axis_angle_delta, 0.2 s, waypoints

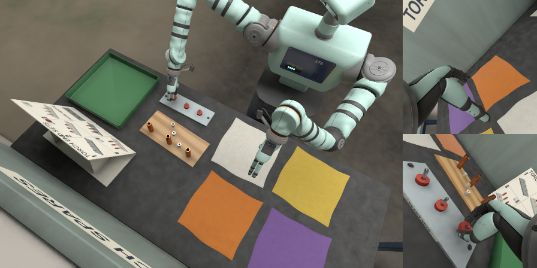R 345 -496 53, 0 0 -100, 99 17 0, 21, tips 13 21 104, 17 55 105, 3 55 105. L 552 -19 267, 0 0 -100, -100 0 0, 81, tips 13 10 103, 18 -89 104, 3 -89 105. Base. Camera 874 -79 1028, -38 -19 -91, -47 88 2

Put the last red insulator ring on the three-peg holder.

right position: 0.0 0.0 -1.2; rotation: -0.63 0.11 -0.77 0.1; gripper: 0.6; thumb: 0.1 1.1 -0.2; index: 0.0 -0.7 -0.2; middle: 0.0 -0.3 -0.1
left position: 0.0 0.0 0.0; rotation: -0.75 -0.66 0.06 0.1
